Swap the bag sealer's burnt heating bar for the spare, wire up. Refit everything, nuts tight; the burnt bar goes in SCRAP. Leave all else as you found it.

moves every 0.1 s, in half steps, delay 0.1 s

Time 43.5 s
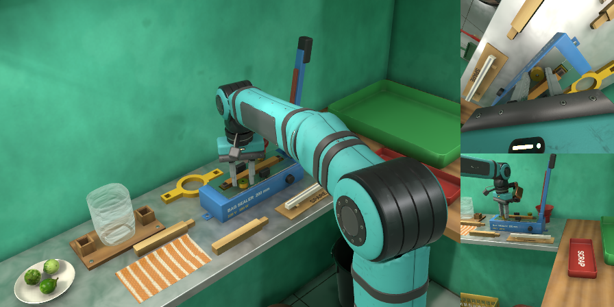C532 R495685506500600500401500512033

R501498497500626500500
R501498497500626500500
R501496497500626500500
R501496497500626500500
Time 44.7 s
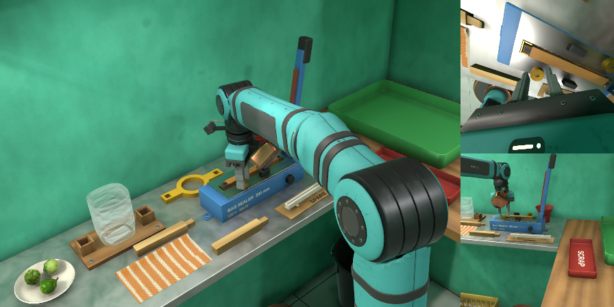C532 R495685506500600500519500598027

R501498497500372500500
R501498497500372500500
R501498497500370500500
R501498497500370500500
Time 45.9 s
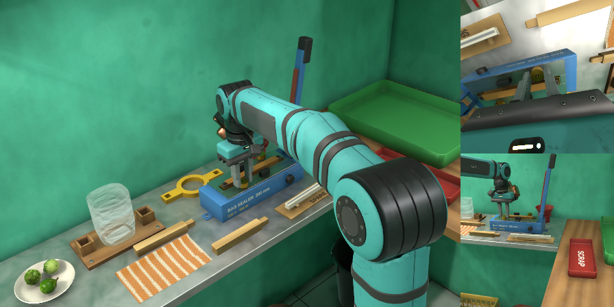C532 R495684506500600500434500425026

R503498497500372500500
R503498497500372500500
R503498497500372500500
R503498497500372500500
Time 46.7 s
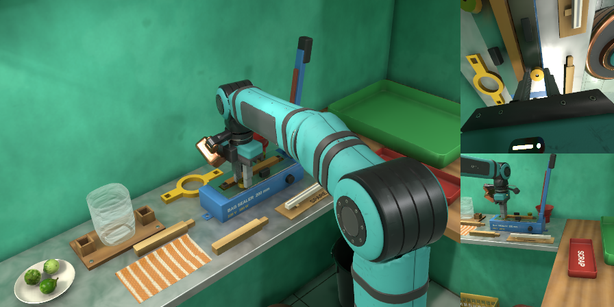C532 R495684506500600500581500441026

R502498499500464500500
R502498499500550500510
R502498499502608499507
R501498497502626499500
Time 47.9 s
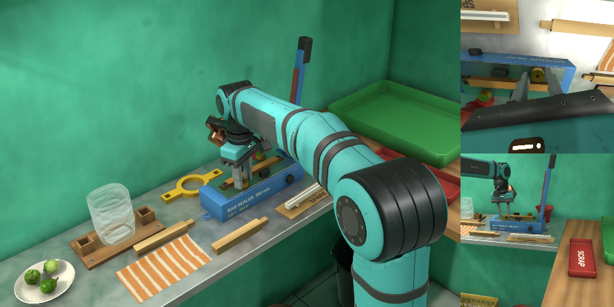C532 R495685506500600500428500430033

R501498497500626500500
R501498497500626500500
R501496497502626499500
R501496497502626499500
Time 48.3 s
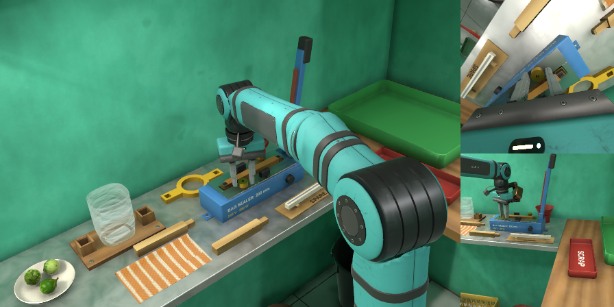C532 R495685506500600500400500505033

R501496497502626499500
R501498497500626500500
R499498498500626500500
R499498498500626500500
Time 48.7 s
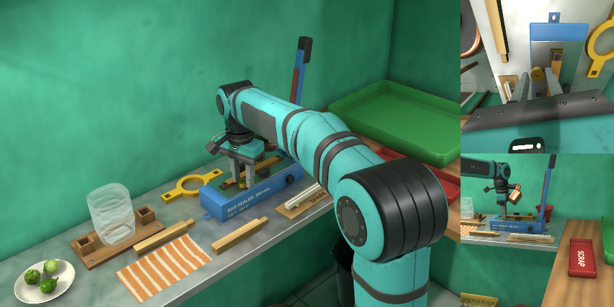C532 R495685506500600500436500577033

R501496497500626500500
R501496497500628500500
R501498497500628500500
R499498498500618500500
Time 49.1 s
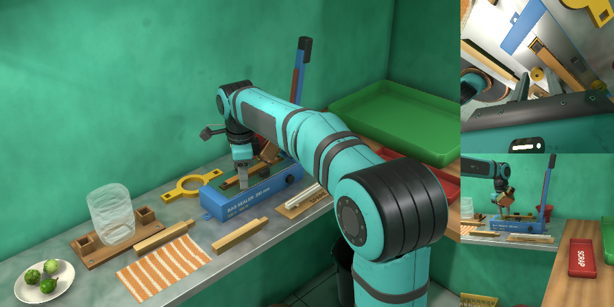C532 R495685506500600500513500599033

R501498497500580500500
R501496497500538500500
hold
hold
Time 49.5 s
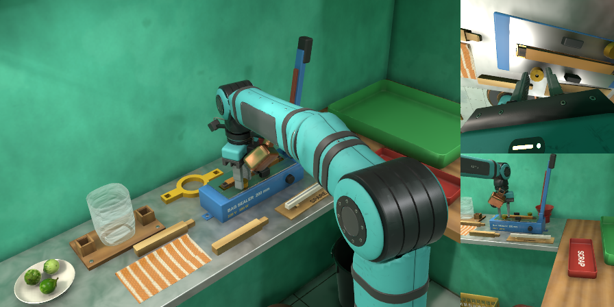C532 R495685506500600500547500588033

hold
R501498497500454500487
R501498497500408500500
R501498497500378500500
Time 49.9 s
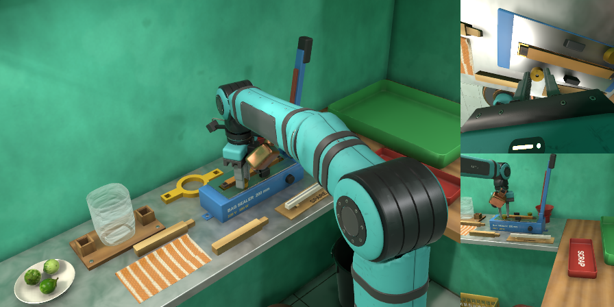C532 R495685506500600500523500597026

R501498497500374500500
R501498497500374500493
R501498497500372500504
R501498497500372500500
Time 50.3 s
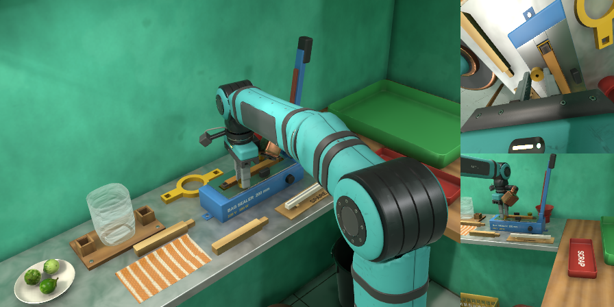C532 R495684506500600500444500583026

R501498497500374500500
R501498497500374500500
R501498497500374500500
R501498497500374500500
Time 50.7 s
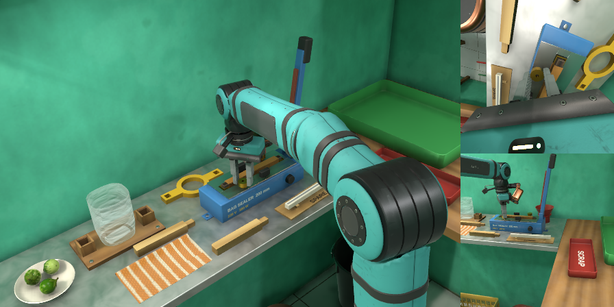C532 R495684506500600500401500515026

R501498497500374500500
R501498497500374500500
R501498497500374500500
R501498497500374500500
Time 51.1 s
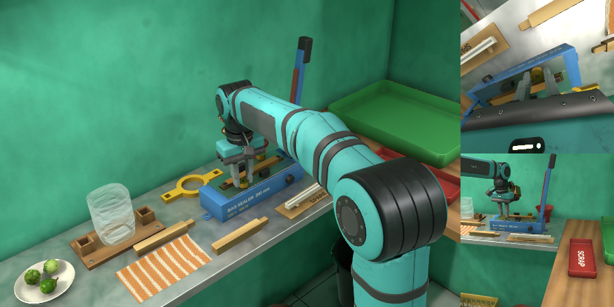C532 R495684506500600500415500447026

R501498497500374500500
R501498497500372500500
R501498497500372500500
R501498497500374500500
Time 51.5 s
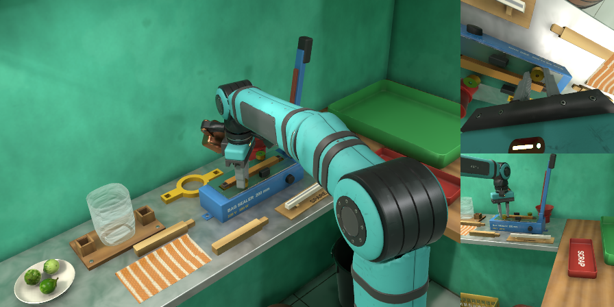C532 R495684506500600500492500400026

R501498497500374500500
R501498497500374500500
R501498497500374500500
R501498497500374500500
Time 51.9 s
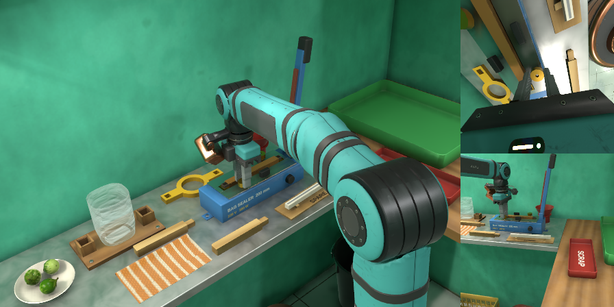C532 R495684506500600500560500420026

R501498497500388500500
R501498497500466500500
R501498497500552500510
R501498497500610500507
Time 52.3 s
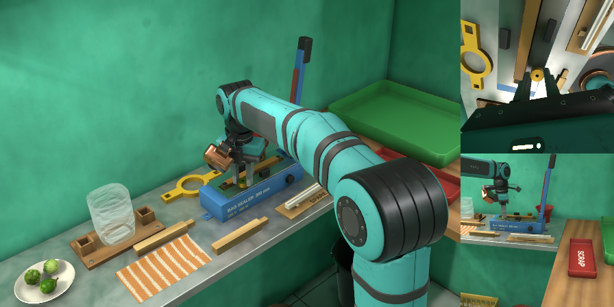C532 R495684506500600500586500449034

R501498497500626500500
R501498497500628500500
R501498497500628500500
R501498497500628500500
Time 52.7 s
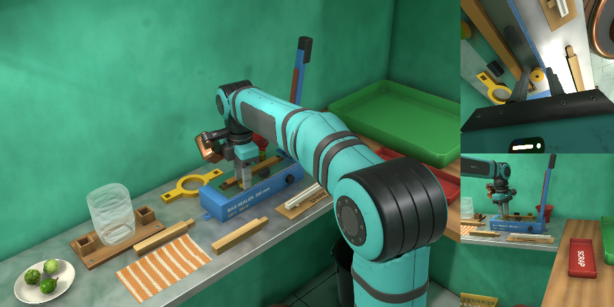C532 R495685506500600500521500402034

R501496497502628499500
R501496497502628499500
R501496497502628499500
R501498497500628500500
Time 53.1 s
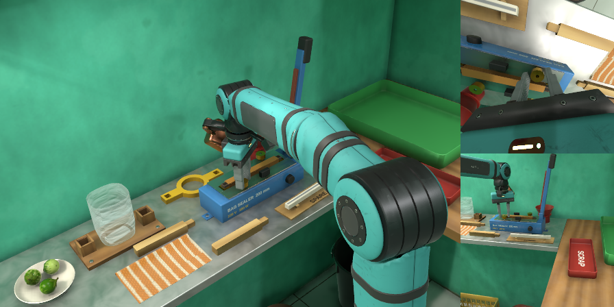C532 R495685506500600500451500413033

R499498498500628500500
R499498498502628499500
R499496498502628499500
R501496497502628499500
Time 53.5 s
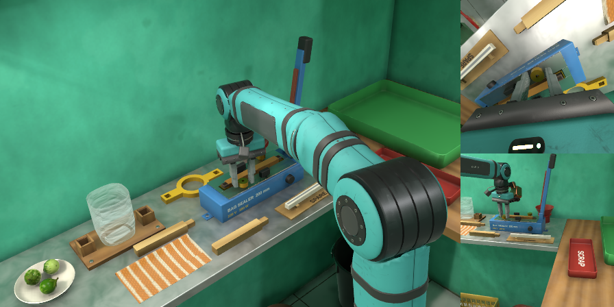C532 R495685506500600500401500488033

R501496497500628500500
R501498497500628500500
R501498497500628500500
R501498497500628500500
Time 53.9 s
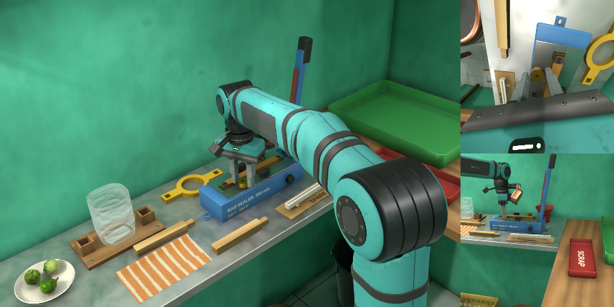C532 R495685506500600500425500566033

R501496497500628500500
R501496497500628500500
R501496497500628500500
R501498497500628500500
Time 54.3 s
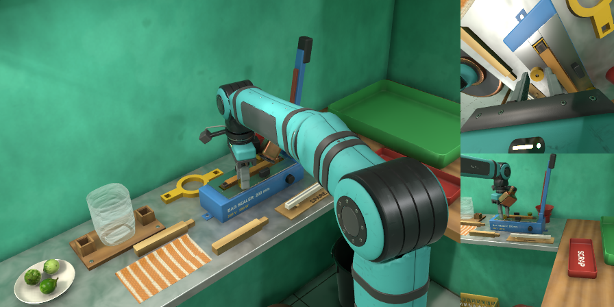C532 R495684506500600500488500599033

R499498498500614500500
R499498498500536500500
R501498497500450500487
R501496497500392500500
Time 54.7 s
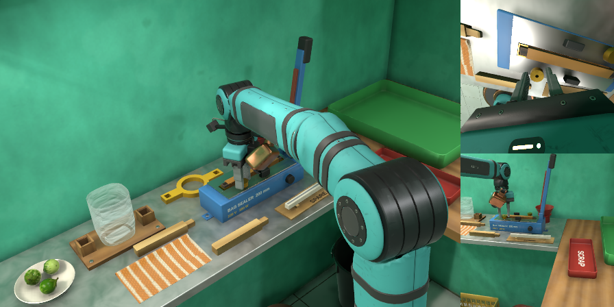C532 R495685506500600500536500593030

R501496497500376500500
R501496497500372500500
R501496497500372500494
R501496497500372500500
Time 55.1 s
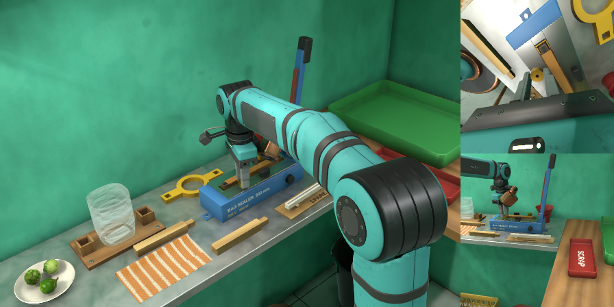C532 R495685506500600500450500587026

R501498497500374500500
R501498497500374500500
R501498497500374500500
R501498497500374500500
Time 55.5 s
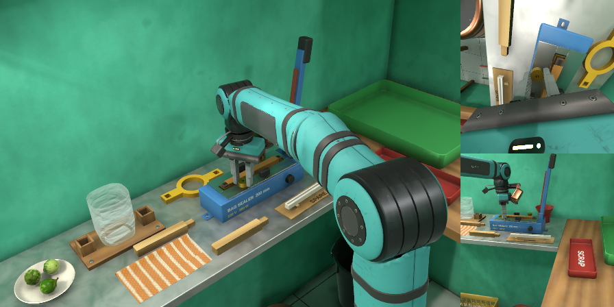C532 R495685506500600500402500522026

R501498497500374500500
R501498497500374500500
R501498497500374500500
R501498497500374500500
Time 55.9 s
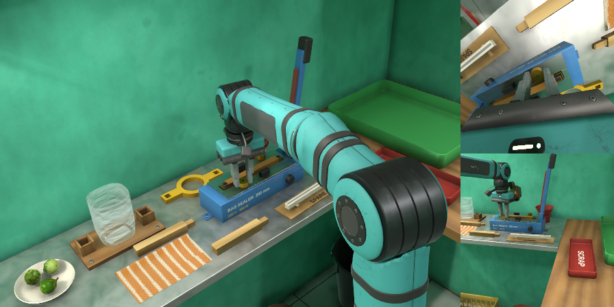C532 R495685506500600500417500444026

R501498497500374500500
R501498497500374500500
R501498497500372500500
R501498497500372500500
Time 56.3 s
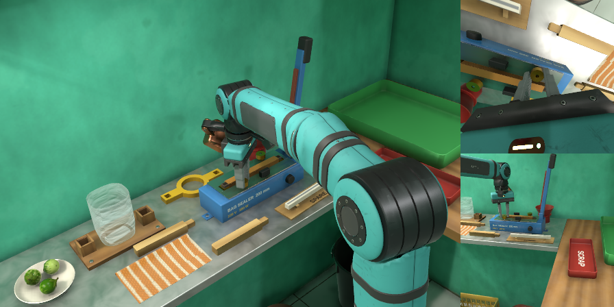C532 R495684506500600500485500401026

R501498497500374500500
R501498497500374500500
R501498497500374500500
R501498497500374500500
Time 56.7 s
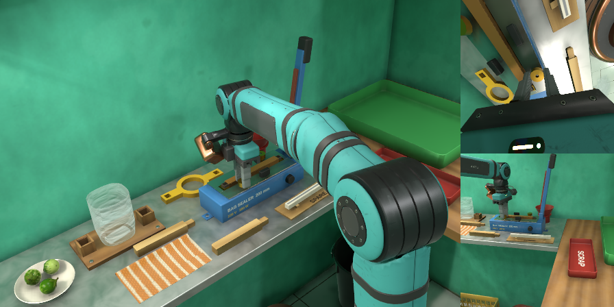C532 R495684506500600500554500416026

R501498497500382500500
R501498497500418500500
hold
hold
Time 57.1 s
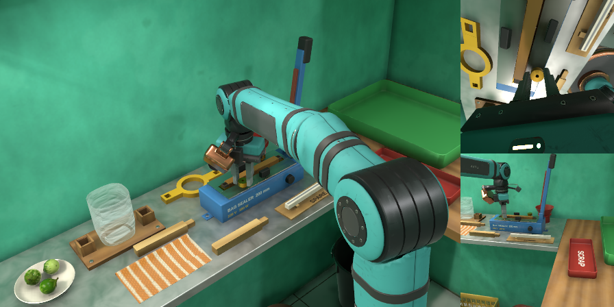C532 R495684506500600500594500466026

hold
R501498497500544500510
R501498497500586500507
R501498497500614500500
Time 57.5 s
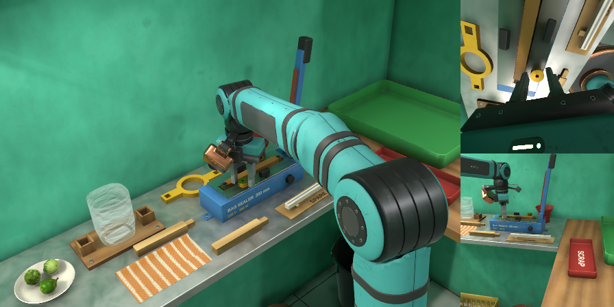C532 R495685506500600500588500453036

R501498497500618500500
R501496497500620500500
R501496497500620500500
R501496497502620499500
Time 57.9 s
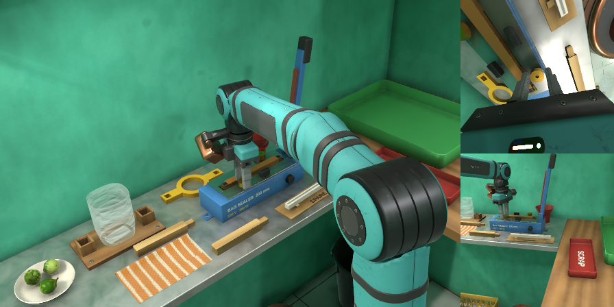C532 R495685506500600499521499402033

R501498497502618499500
R499498498502618499500
R499498498501620502500
R501496497501620502500
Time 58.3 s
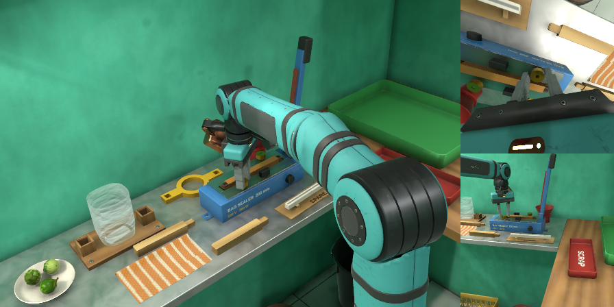C532 R495685506500600500455500410033

R501496497500620500500
R501496497500618500500
R499498498502618499500
R501498497502620499500
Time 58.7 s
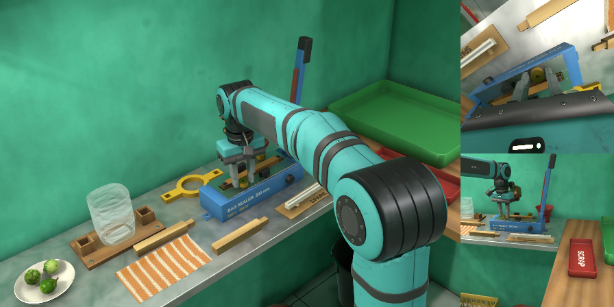C532 R495685506500600500405499468033

R500496496500620500500
R501498497500620500500
R501496497500618500500
R501498497500618500500
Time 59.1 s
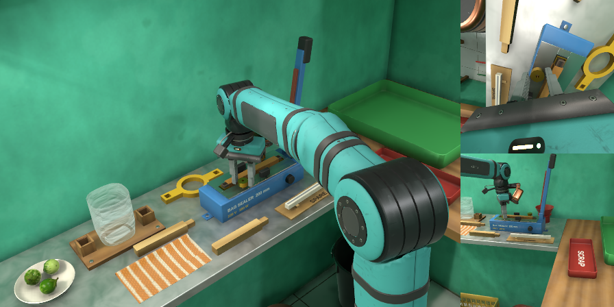C532 R495685506500600500415500552033

R501496497500620500500
R501498497500620500500
R499498498500620500500
R499498498500618500500
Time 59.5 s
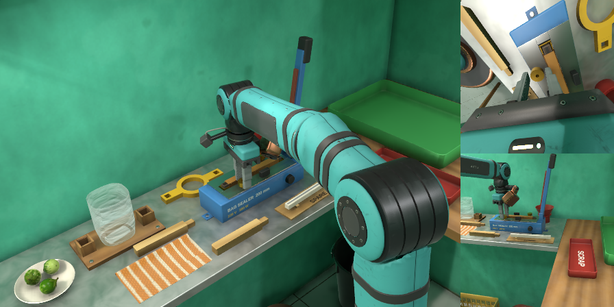C532 R495685506500600501476499597033

R501496497500604500500
R501496497500530500500
R501496497500448500487
R501498497498392501500
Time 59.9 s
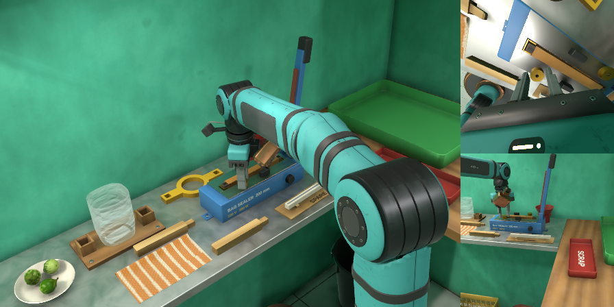C532 R495684506500600501510499599033

R501498497500374500500
R501498497500372500500
R501498497500372500500
R501498497500374500500
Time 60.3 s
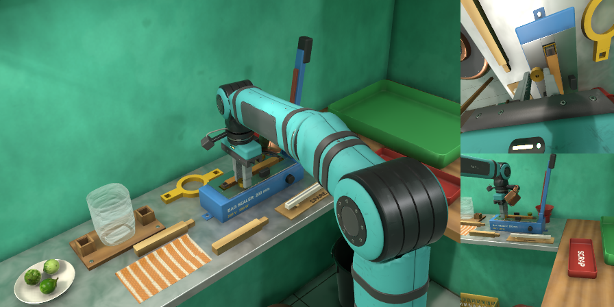C532 R495684506500600500429500570026

R501498497502374499500
R501498497502374499500
R501498497500374500500
R501498497500374500500
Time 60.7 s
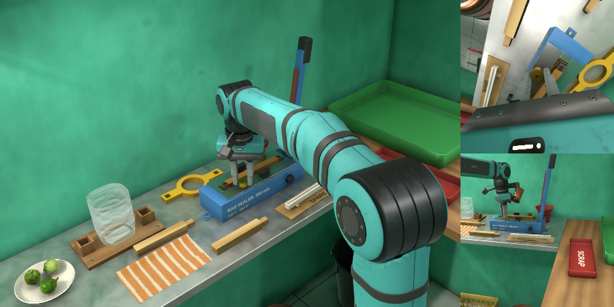C532 R495684506500600500400500495026

R501498497500374500500
R501498497500374500500
R501498497500374500500
R501498497500374500500
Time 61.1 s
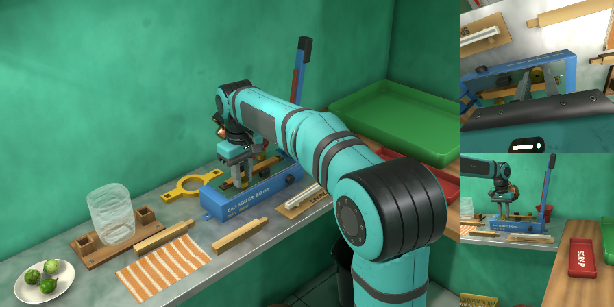C532 R495684506500600500428500431026

R503498497500372500500
R503498497500372500500
R503498497500374500500
R503498497500374500500
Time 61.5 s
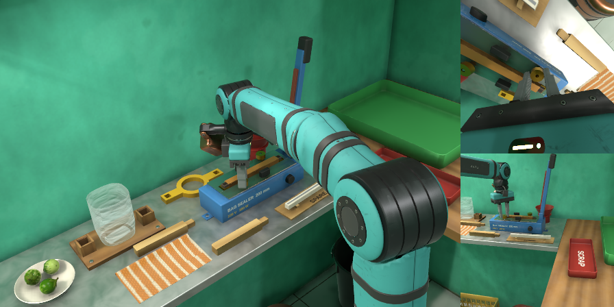C532 R495684506500600500512500401026

R501498497500374500500
R501498497500374500500
R501498497500378500500
R502496499500404500500
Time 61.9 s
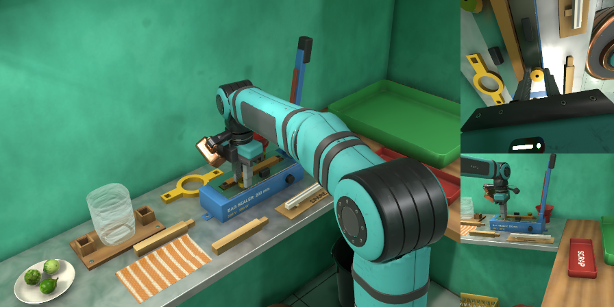C532 R495684506500600500581500441026

R501494497499434498500
R501494497499468498500
R501494497
R501496497500498500500
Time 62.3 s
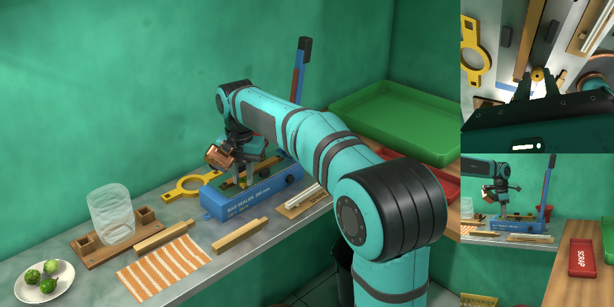C532 R495684506500600500594500467026

hold
R501496497
R501494497
R501480497
R499464496502502499500
R491444488502512499500
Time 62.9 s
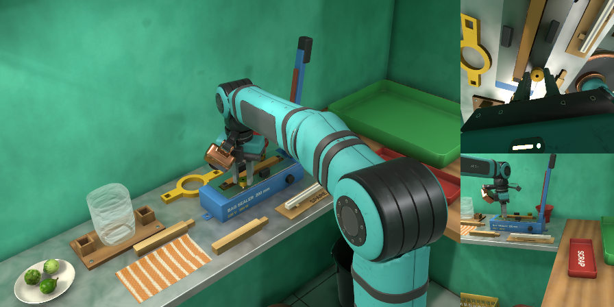C532 R495682506500600500594500467026

R482434475500528500500
R467440459501548502500
R453456446501566502500
R445472438500574500500
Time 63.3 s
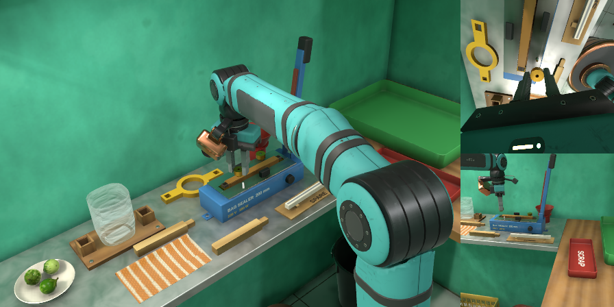C532 R492673503500600500588500452026

R445484436500578500500
R445500436500578500500
R447516437501578502500
R449548441501572502500
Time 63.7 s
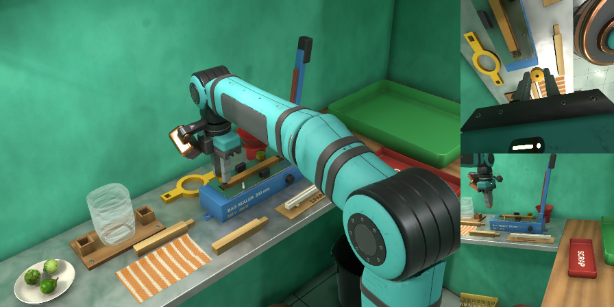C532 R482670491501600500554500416026

R455580447501566502500
R465604460500550500500
R478608472500532500500
R490596485501516502500
